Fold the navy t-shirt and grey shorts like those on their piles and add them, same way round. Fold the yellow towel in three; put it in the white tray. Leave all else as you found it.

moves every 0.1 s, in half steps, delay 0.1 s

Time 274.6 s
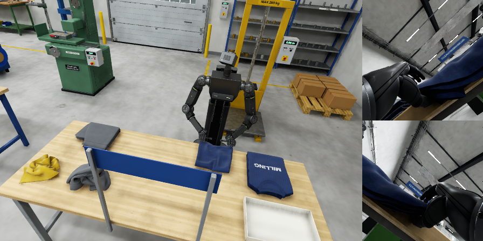C536 R566787571480521404496402480045t513511605i518568605m504569605r490567602l477570592e535771674 L620787560480521404505598520043t513487605i518433605m503430605r489434602l477432592e685771648

Rt500502500i500497500m500498500r500498500l500498500 Lt500499500i500502500r500501500l500501500
R502500502t500503500i500499500m500499500r500495500l500495500 Lt500498500m501500500r500503500l500504500
R502500504t500511499i500495500m500498500l500495500 L500500504t501490499i500505500m500502500r500504500
Rt500502500i500499500m500499500r500498500l500498500 Lt500499500i500501500m500501500r500501500l500501500
Rt500509499i500494500m500496500r500497500l500497500 Lt500502500m500503500r500498500l500498500
Rt500499500i500498500m500498500r500499500l500499500 Lt499502500i500502500m500505500r500501500l500501500
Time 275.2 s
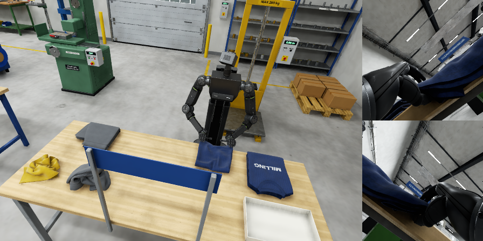C536 R566788572480521404496402480035t513517604i518564605m504566605r490563602l477565592e535771674 L620788561480521404505598520036t513483604i518436605m503433605r489436602l477435592e685771648

Rt500502500i500498500r500497500l500497500 L502498502t500496500m500501500r500504500l500504500
R500498504t500497500m500498500r500501500l500501500 Lt501488498i500507499m500501499
Lt500498500i500502500m500501500l500502500
Lt500504500i500499500m500502500r500498500l500498500
Lr500498500
